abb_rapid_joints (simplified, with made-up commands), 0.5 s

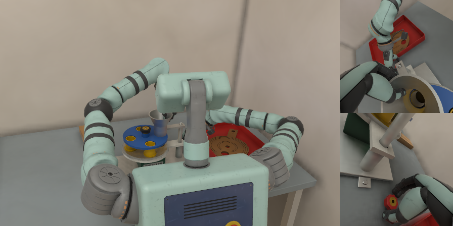R joints 79 70 -63 98 105 -57 10, 595 -194 18, 0 0 -100, 65 76 0, 39, tips 13 14 104, 20 65 105, 6 65 105. L joints 115 26 -62 63 134 -110 30, 545 -61 191, -16 32 -93, -29 89 35, 2, tips 14 -32 104, 21 -47 105, 7 -46 105. Torso joints 143. Base. Camera -572 301 812, 84 -28 -45, -29 -95 5
T_ROB_R: MoveAbsJ [78.7,69.9,-63.1,97.9,105.4,-56.9,9.7], v10, fine, tool0;
T_ROB_R: g_MoveTo 38.9;
T_ROB_R: Set_thumb [12.6,13.6,104.4];
T_ROB_R: Set_index [19.9,64.9,105.2];
T_ROB_R: Set_middle [5.5,65.4,105.4];
T_ROB_L: MoveAbsJ [115.0,25.7,-61.8,63.4,134.5,-109.8,30.0], v10, fine, tool0;
T_ROB_L: g_MoveTo 2.2;
T_ROB_L: Set_thumb [14.0,-31.6,103.8];
T_ROB_L: Set_index [21.2,-46.9,105.2];
T_ROB_L: Set_middle [6.7,-45.9,105.0];
Set_torso [142.7];
Set_base [0.0,0.0,0.0];

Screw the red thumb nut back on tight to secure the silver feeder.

T_ROB_R: MoveAbsJ [78.6,69.9,-63.1,97.9,105.2,-56.8,9.7], v10, fine, tool0;
T_ROB_R: g_MoveTo 29.2;
T_ROB_R: Set_thumb [12.6,18.6,104.4];
T_ROB_R: Set_index [19.9,59.9,105.2];
T_ROB_R: Set_middle [5.5,60.4,105.4];
T_ROB_L: MoveAbsJ [115.0,25.6,-61.8,63.1,134.5,-109.8,29.9], v10, fine, tool0;
T_ROB_L: g_MoveTo 22.6;
T_ROB_L: Set_thumb [12.8,-21.1,103.7];
T_ROB_L: Set_index [20.2,-55.9,105.2];
T_ROB_L: Set_middle [5.7,-56.9,105.0];
Set_base [0.1,-0.1,0.0];
